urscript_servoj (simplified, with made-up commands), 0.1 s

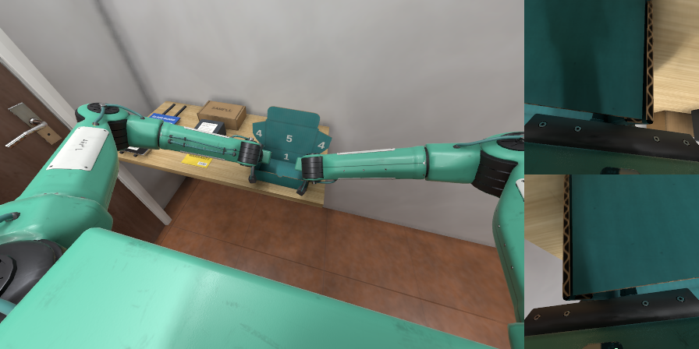R joints 89 19 -117 101 -145 68 -74, 657 -42 28, 69 -2 -72, 4 100 1, 19. L joints 82 40 -108 107 29 -61 89, 663 166 28, 69 -2 -72, 4 100 0, 9. Torso joints 601. Base. Head 15 51. Camera 126 20 587, 61 16 -78, 26 -97 0
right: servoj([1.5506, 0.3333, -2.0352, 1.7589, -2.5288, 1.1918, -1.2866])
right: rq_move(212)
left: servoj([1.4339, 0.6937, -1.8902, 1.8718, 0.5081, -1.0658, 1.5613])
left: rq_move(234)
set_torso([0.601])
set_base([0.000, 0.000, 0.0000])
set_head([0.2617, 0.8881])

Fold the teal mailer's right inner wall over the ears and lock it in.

right: servoj([1.5329, 0.3247, -2.0452, 1.7447, -2.5588, 1.1919, -1.2703])
left: servoj([1.4135, 0.6933, -1.8941, 1.8655, 0.4532, -1.0518, 1.5844])
left: rq_move(255)
set_torso([0.600])
set_base([0.000, 0.000, 0.0001])
